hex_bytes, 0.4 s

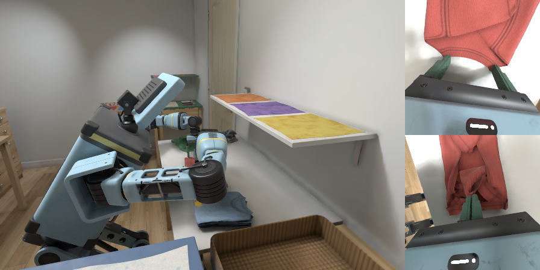R 6 497 967, -8 89 45, 98 0 18, 2. L -43 582 1314, 4 97 -25, -98 -1 -18, 95. Base. Camera 598, 0 33 95, 100 1 0

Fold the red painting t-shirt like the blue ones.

64E82D79580195F801FFF80080080080080080022A800800800
